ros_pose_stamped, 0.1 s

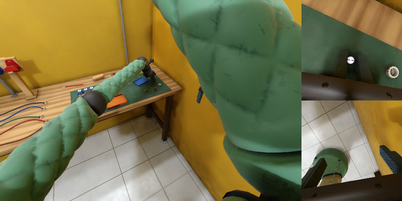R 555 -460 155, 0 0 -100, 0 -100 0, 110. L 1027 -295 16, 21 -48 -85, -91 -41 0, 16. Camera 146 -25 601, 71 -20 -67, -27 -96 0
right_pose: {position: {x: 0.5548, y: -0.4603, z: 0.1545}, orientation: {x: 1.000, y: 0.000, z: -0.002, w: 0.000}}
right_gripper: {position: 0.1100}
left_pose: {position: {x: 1.0269, y: -0.2953, z: 0.0155}, orientation: {x: 0.807, y: -0.523, z: 0.230, w: 0.150}}
left_gripper: {position: 0.0165}

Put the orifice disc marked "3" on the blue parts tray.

left_pose: {position: {x: 1.0274, y: -0.2948, z: 0.0155}, orientation: {x: 0.807, y: -0.522, z: 0.230, w: 0.150}}
left_gripper: {position: 0.0124}
